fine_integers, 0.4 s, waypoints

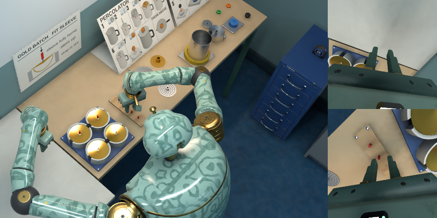R 464 -234 853, 1 1 -100, 35 94 1, 26. L 561 190 950, 0 2 -100, 98 18 0, 24. Base. Camera -170 637 2559, 26 -48 -84, -76 -64 13
46364,-23435,85259,5498,30866,168,2631,56131,19002,94983,-19992,-24034,-218,2446,0,0,0

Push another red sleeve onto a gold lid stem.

46106,-24292,82359,5508,30875,102,2631,56122,19035,94963,-19991,-24032,-220,2446,9,11,0
